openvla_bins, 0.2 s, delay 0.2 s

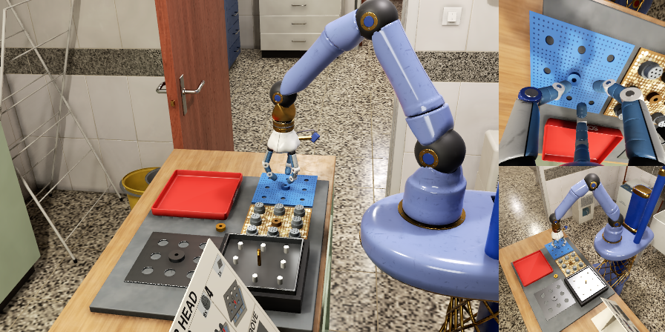R 102 26 1538, 4 88 47, -44 44 -79, 39, tips 0 -27 147, 24 14 147, -24 14 147. Base. Camera 841, -5 -88 -48

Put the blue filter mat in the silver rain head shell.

128 129 129 128 128 128 71 128 128 128 128 128 128 128 128 128 128 128 128
